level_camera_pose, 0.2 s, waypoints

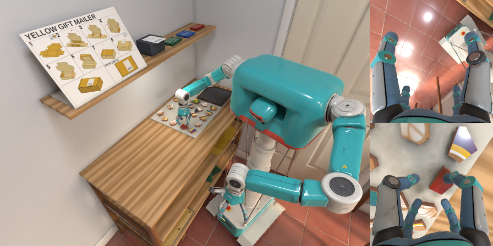R -49 928 1064, 0 100 0, -85 0 -53, 56, tips 0 -35 123, 35 0 123, 0 35 123, -35 0 123. L 158 845 421, 0 100 0, -64 0 77, 126, tips 0 73 123, 73 0 123, 0 -73 123, -73 0 123. Base. Camera 1797, -3 66 75, 100 5 0
R488732516500600500415500447056t500500500i500500500m500500500r500500500 L539711355500600500436500577126t500500500i500500500m500500500r500500500 B500500500

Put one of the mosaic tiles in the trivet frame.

R487731514500600500415500447056
